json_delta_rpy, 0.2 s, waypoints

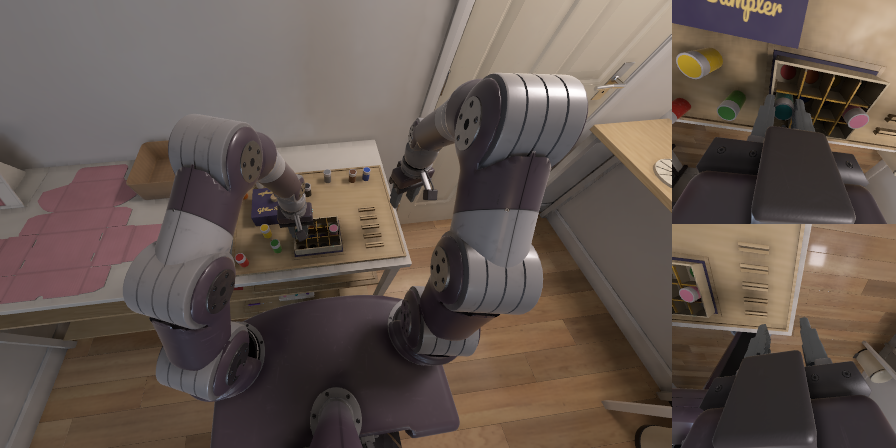R 403 -254 179, 1 0 -100, 28 -96 0, 44. L 402 53 66, 1 1 -100, -1 -100 -1, 27. Base. Camera 10 -10 745, 51 -7 -86, -13 -99 0

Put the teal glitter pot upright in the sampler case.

{"right": {"position": {"x": -0.3, "y": 0.5, "z": 0.0}, "rotation": {"roll": -0.2, "pitch": 0.0, "yaw": -0.1}}, "left": {"position": {"x": 0.5, "y": -0.4, "z": -5.9}, "rotation": {"roll": -0.6, "pitch": 0.1, "yaw": 0.0}, "grip": 0.25}, "base": {"forward": 0.1, "left": 0.0, "turn_left": 0.0}}
